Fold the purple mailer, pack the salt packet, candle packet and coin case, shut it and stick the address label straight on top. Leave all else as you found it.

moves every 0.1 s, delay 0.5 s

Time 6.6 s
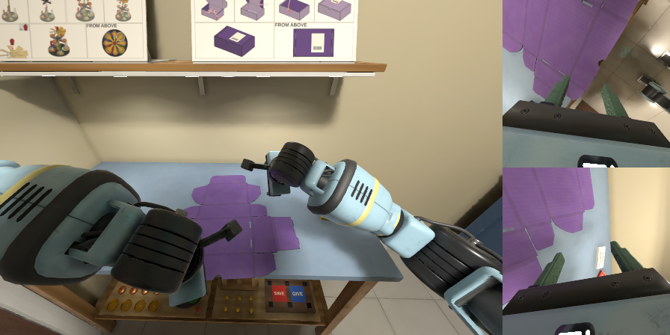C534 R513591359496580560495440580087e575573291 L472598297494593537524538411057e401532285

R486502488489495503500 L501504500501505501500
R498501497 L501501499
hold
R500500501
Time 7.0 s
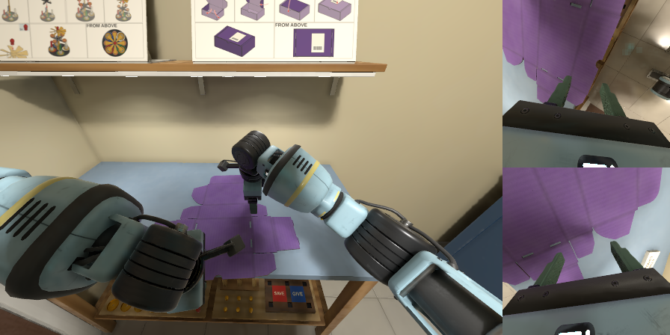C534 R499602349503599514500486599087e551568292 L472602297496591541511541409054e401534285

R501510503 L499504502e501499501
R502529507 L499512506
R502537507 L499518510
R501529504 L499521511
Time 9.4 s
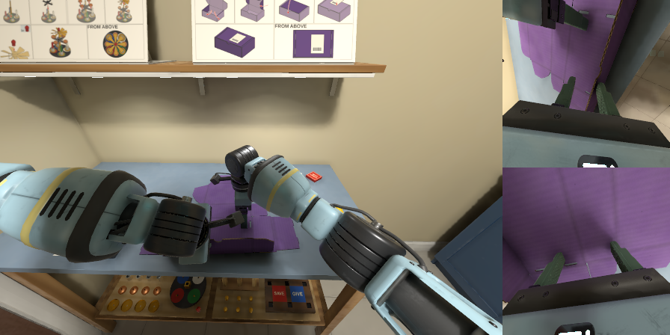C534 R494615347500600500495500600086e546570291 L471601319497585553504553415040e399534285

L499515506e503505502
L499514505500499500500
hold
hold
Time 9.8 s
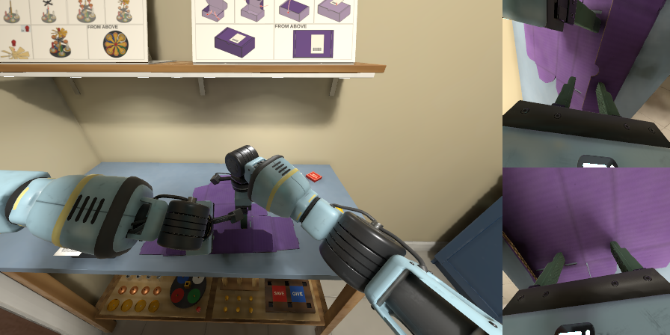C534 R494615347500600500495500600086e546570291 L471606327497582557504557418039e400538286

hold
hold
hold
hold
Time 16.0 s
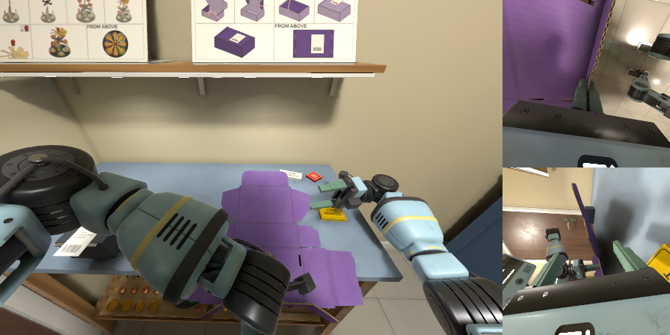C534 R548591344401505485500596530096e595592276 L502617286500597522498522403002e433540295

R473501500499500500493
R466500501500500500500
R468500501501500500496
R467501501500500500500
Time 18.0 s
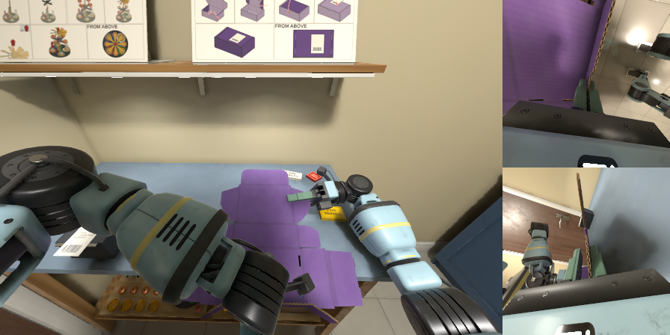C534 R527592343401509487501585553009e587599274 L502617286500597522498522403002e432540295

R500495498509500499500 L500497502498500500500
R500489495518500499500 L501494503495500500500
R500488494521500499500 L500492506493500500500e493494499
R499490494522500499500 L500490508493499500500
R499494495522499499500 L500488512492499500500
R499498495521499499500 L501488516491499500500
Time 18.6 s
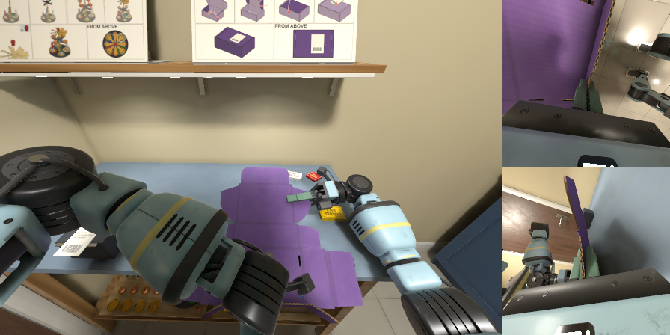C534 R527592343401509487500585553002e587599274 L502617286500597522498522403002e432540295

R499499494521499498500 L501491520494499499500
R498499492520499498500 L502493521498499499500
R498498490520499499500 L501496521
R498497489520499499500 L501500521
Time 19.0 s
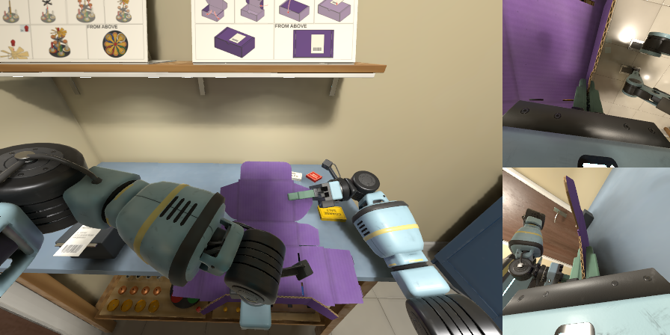C534 R527586341401513491501563578002e589601271 L502614288500599510498510401002e429539294

R498497488520499499500e507507489 L501502521504499500500
R498500485520499499500e507509487 L500503522506499500500
R498506482520499499500 L500503524509499500500
R498513481518499499500 L501503526510498500500
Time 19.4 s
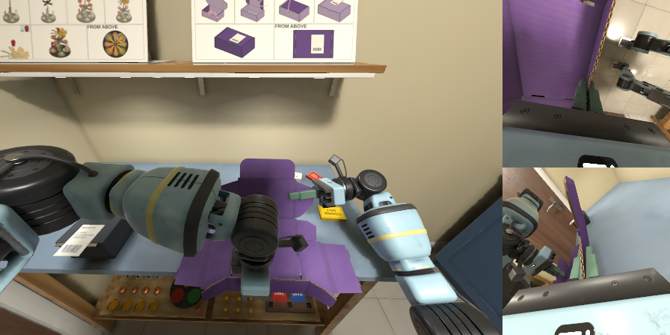C534 R527585339401516496502538592002e590603269 L502611294500600499497499400002e428540294

R498520481511498499500 L501503520511498500500
R497525482504498499500 L501503512510497500500
R498525488 L501503507507497500500
R499520501496499499500 L500503505502498500500e503497500
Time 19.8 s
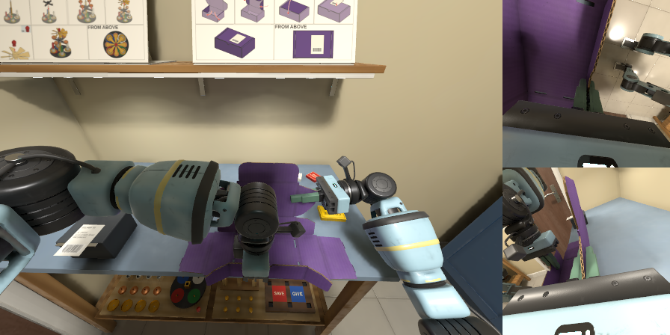C534 R527582334401517502503502600002e593608263 L502610302500600502497502400002e428540295

R500506527489500499500 L499503504493500501500e500499500
R501494547483501500500 L499502503486500501500
R502496539487502499500 L499503501488501500500
L499503499494500500500
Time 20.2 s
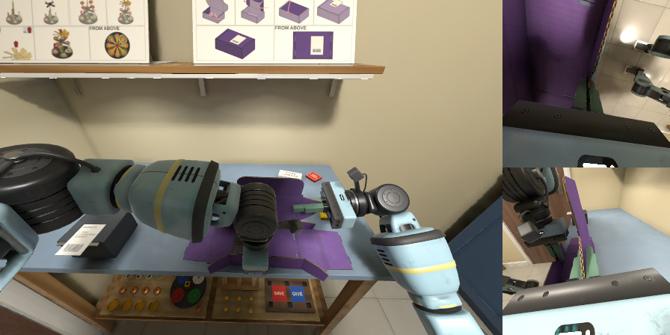C534 R527584327401517505502484599003e594612257 L502610307501599513497513401002e428539295

R501509503
hold
hold
R500508505499500500500 L499503498498500500517
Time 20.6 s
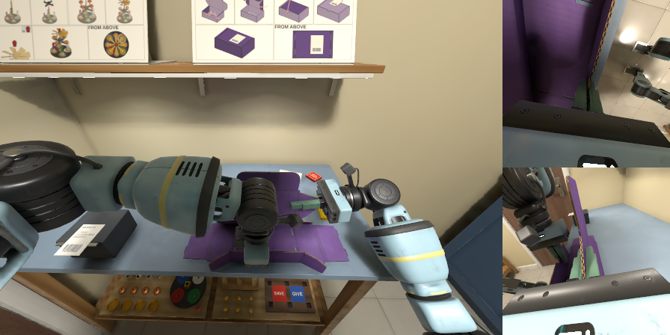C534 R527582336401517500500502600003e591605267 L503610308500600505499505400002e429539295

R500507507 L497500498499500500533
R500507506 L484489499502500500500
L471475500506500500500
L465471496508500500500
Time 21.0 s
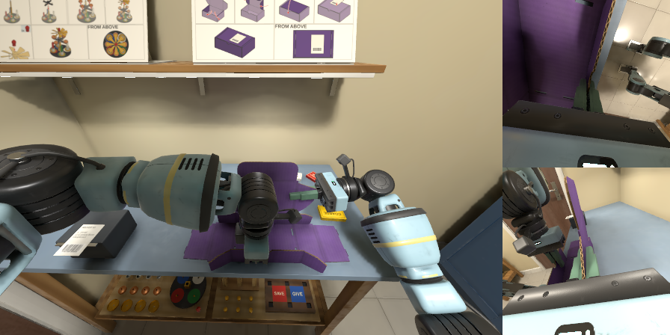C534 R527582337401517500501503600002e591605267 L503610308500600503499503400002e429539295

L466475489508500500500
L472485477508500500500e471481487
L477496467507500500500
L482509467506500501500
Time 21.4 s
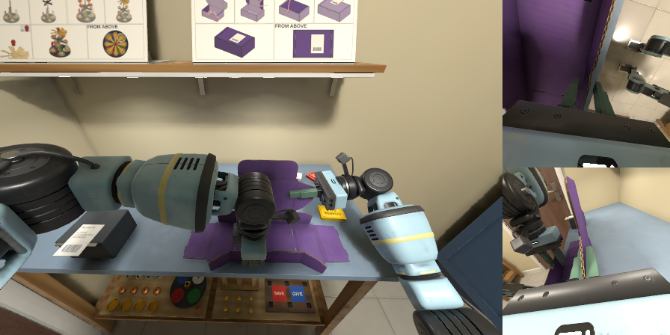C534 R527581339401516500501503600002e590604268 L498607308500600505499505400035e422536293

L485521475505500501488
L492534491503500500500
L496539508501500500492
L492527525
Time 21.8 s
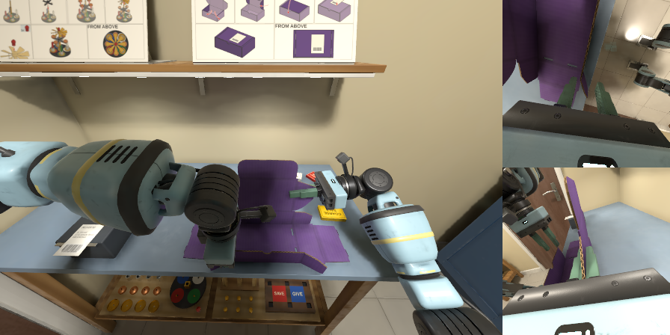C534 R527581339401516500501503600002e591604268 L486598302501599517499517401035e411529289

L487509535499500500518e486503494
Re499499498 L495500533496500500500
L507501526492500500515
L519504516487500501500
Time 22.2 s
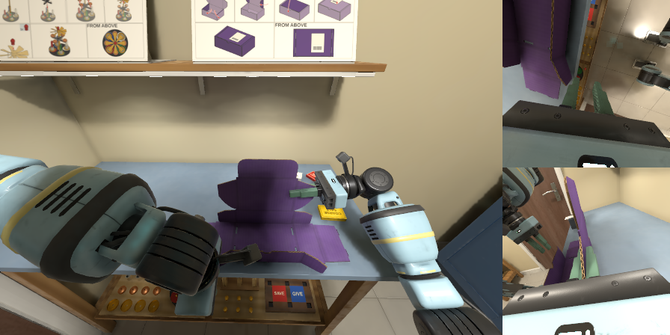C534 R527581339401516500501503600002e591604268 L479608292500597525499525403024e406535288

R500507501499499500500 L526503512485500500500e527503511
L531504504488500500500
L533503500492500500468
R498507500 L531499500
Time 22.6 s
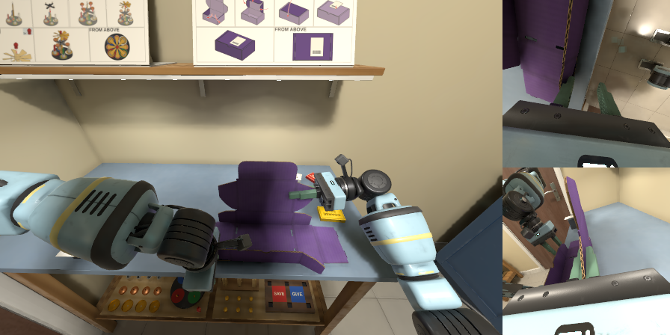C534 R527582339401517501501503600002e591604268 L477613305500598520499520402050e405538288

L525497501499501500460
L515497501500501500467
hold
hold
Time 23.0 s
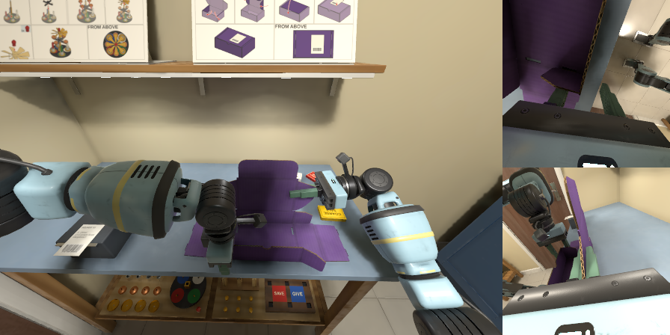C534 R527581339401516500500503600003e591603268 L488614308500600502500502400053e417540292

hold
hold
L500500500500501500514
hold
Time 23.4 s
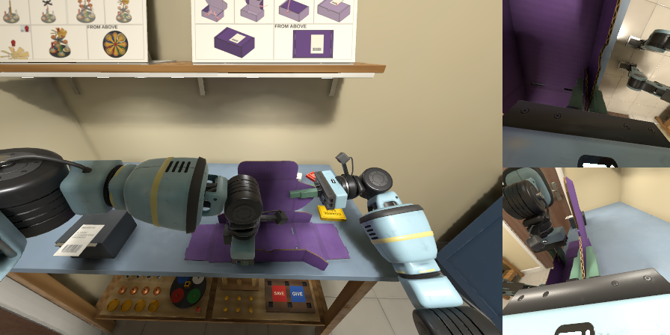C534 R527582339401516499499503600003e590603268 L496613309500600500499500400009e423541294

hold
L500501500
L497501500499501500518
L482498501
L466495504500500498500e465493491
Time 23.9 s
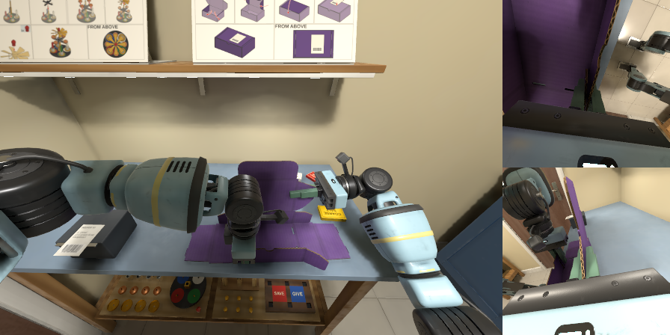C534 R527582339401516499500503600003e590603268 L496613309500600501500501400017e424540294

L459493509500500491500
L460494515500500482500
L465497525499500476500
L472497535499500474467
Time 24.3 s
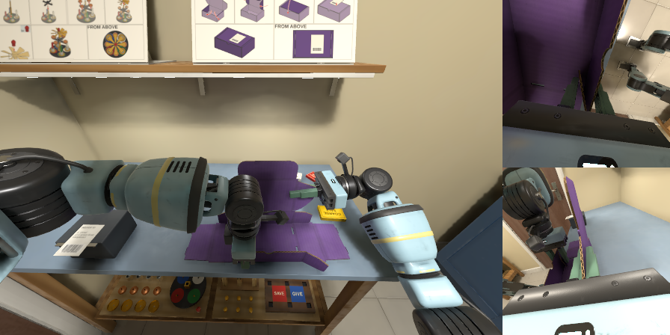C534 R527582339401516499500503600002e590603268 L496613309500600500499500400036e423541294

L478498542499500475500
L482499544500500478500
L489499547500500481500e499520498
L498499547500500484500e512518507
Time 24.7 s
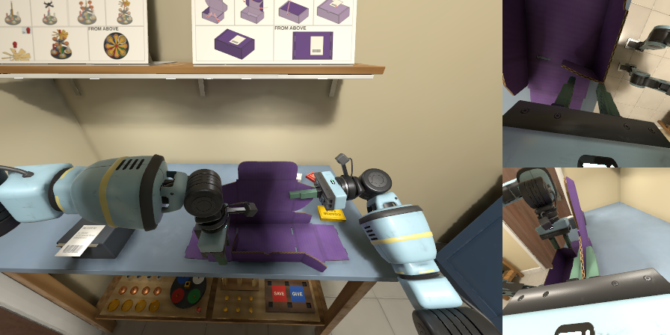C534 R527582339401516500500503600002e590604268 L480611312514599500499500400040e402542287

L516500537500500488500e523515514
L530500522500498493500e524508514
L523498501501490497500e501498501
L507496483501481500500
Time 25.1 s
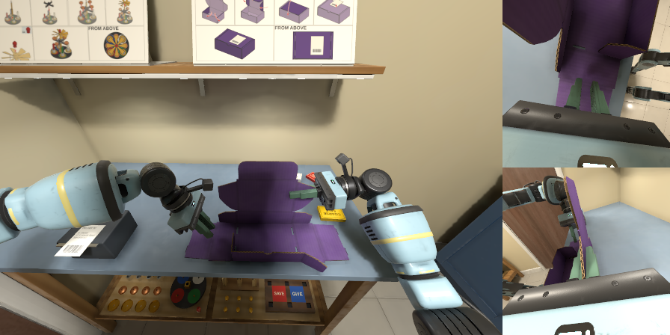C534 R527582339401516500500503600002e590604268 L469609331551586499499500400004e388555278

L499496478501477500500
L502498480500477500500
L506500484499477500500
L508500485499478500500
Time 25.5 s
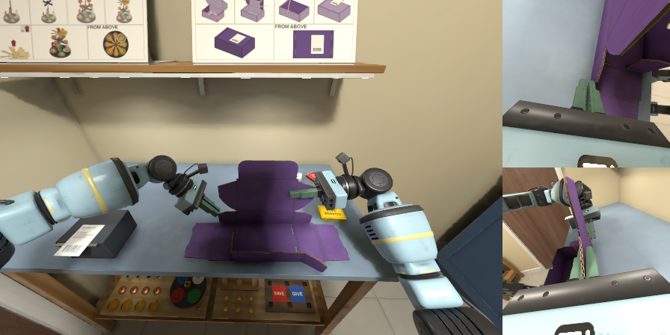C534 R527582339401516500500503600002e590604268 L476608344564577501502500400004e394558282

L512500486500479499500e500501500
L515501488500478499500e506509504
L520501492499477499500
L524501495499476500500
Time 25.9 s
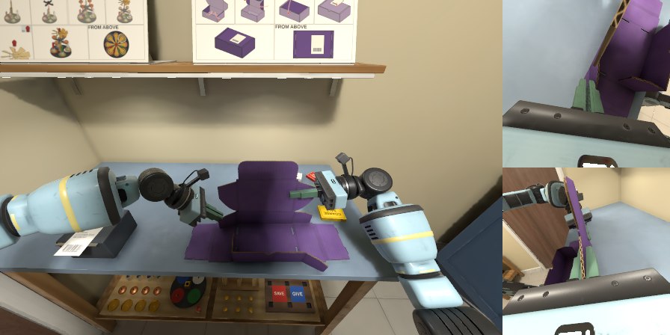C534 R527582339401516499500503600002e590603268 L477607336559577523535501406004e385551276

L525501501500476500500
L526501505500476500500
L526501511500478500500e542507522
L523501516500480500500
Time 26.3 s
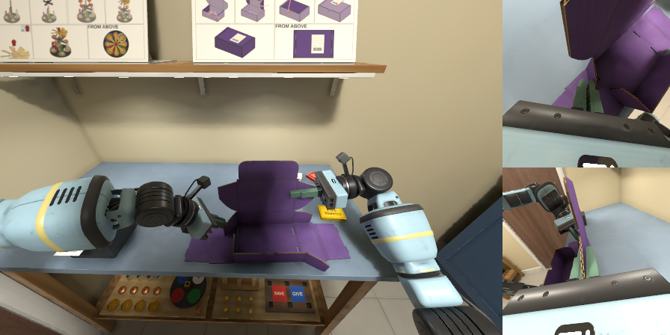C534 R527582339401516499500503600003e591603268 L481607331549577541564500423004e387553278

L515500514500486500500
L506500508
L491501496500498500500
L477501483
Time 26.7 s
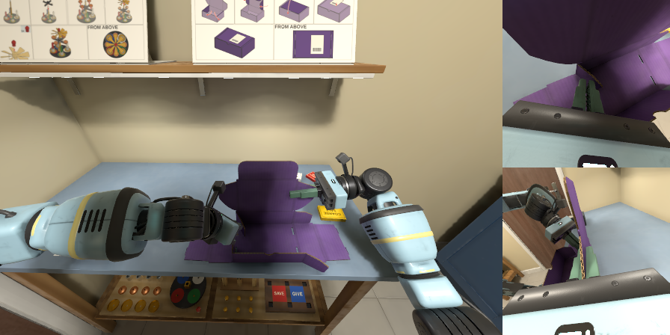C534 R527582339401516500500503600002e590604268 L492607331532577556587500450004e402557286

L466501484e468497486
L463501494
L473501501
hold
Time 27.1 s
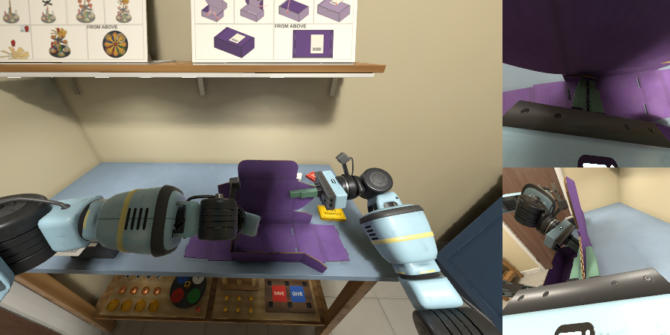C534 R527581339401516500501503600002e590604268 L497607335523577560594500465004e408558289

L498501501
hold
hold
hold
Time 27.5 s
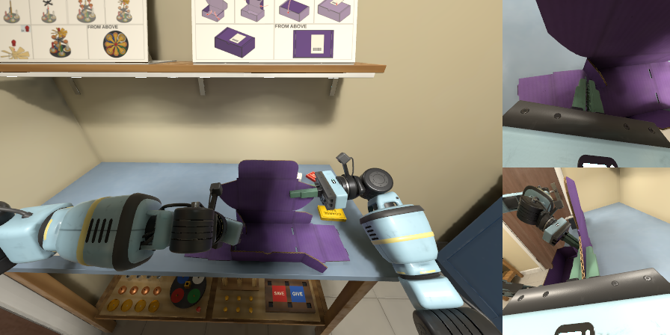C534 R527581339401516500501503600002e590604268 L483607330522576561594500465004e395557283

hold
L500500501
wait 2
L480497497489499494500
L459494493478498487495
L448495492474497483500e451488461
R498506500500500500500 L450499491474497483500
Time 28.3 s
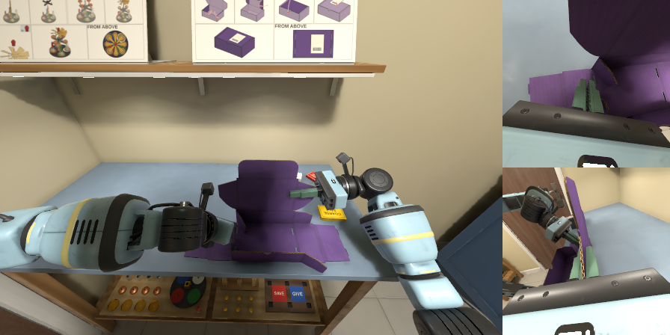C534 R527581339401516500501503600002e590604268 L482607330522577560594500465004e395557282

R502501501502500502500 L451501491474497484500
R506496501505500506500 L455506490474497484500
R509490501508501508500 L467517491474497483500
R509487500508501507500 L481526492476497484500
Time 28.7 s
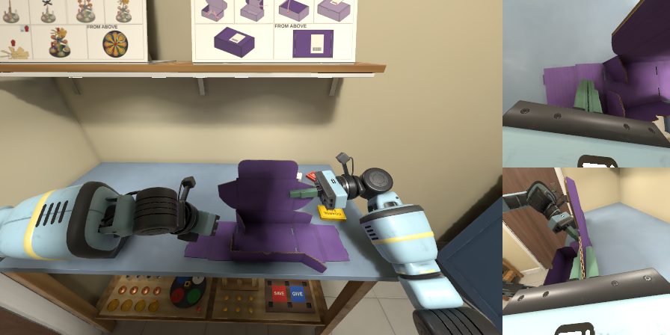C534 R527582339401516500501503600002e591604268 L468606327534585540593477471000e381554272

R506491500505500504500 L500520495484498490500
L515507498
L522501499
R500500500500500501500 L521500499e508498511
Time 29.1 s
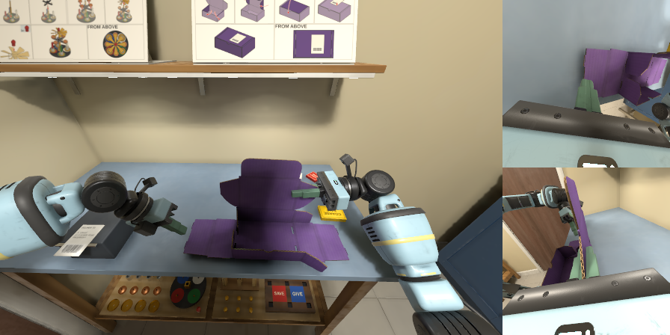C534 R529580339401511501501498600002e590604267 L450607324551585514586450487000e371555261

L513500499500500500500
hold
L501500500
hold
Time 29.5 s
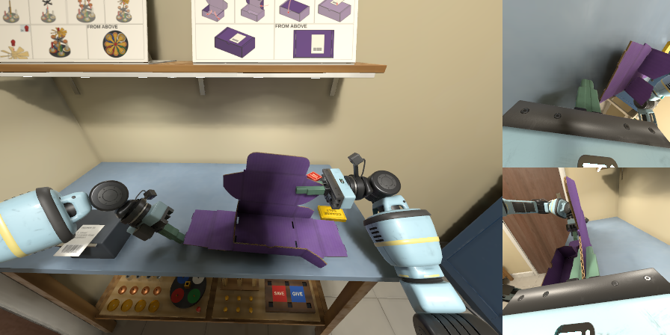C534 R531577339400506502502492600002e590605266 L453614322561579499579439499000e373561262

R498502499500500500500 L501500500
R491510494500500495500 L503497500
R485518489500500490500 L505494499
R488516492498499493500 L506492499
